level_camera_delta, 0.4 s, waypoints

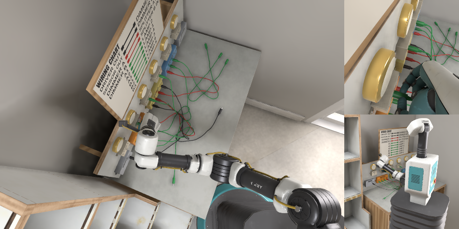R -195 1033 263, -45 89 4, 42 17 89, 0, tips 15 36 106, 18 57 109, 7 45 62, -10 43 56, -22 42 51. Base. Camera 1985, -6 96 29, 100 6 0

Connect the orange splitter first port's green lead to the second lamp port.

R498499499500500500509t500493502i499507500m500500502r500499502l501499501 B500500500
